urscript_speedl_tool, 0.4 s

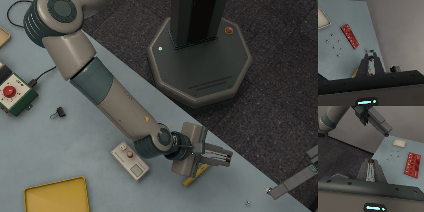R 174 924 156, 75 66 -4, -27 25 -93, 19. L 297 906 61, -78 39 -49, -37 -92 -15, 17. Camera 1122, -1 95 32, 100 1 0

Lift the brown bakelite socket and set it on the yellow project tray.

speedl(in_tool([0.112, 0.048, 0.069, -0.21, 0.14, 0.42]), a=5) # right
rq_move(255) # right
speedl(in_tool([0.000, 0.000, 0.000, 0.00, 0.00, 0.00]), a=5) # left
rq_move(255) # left
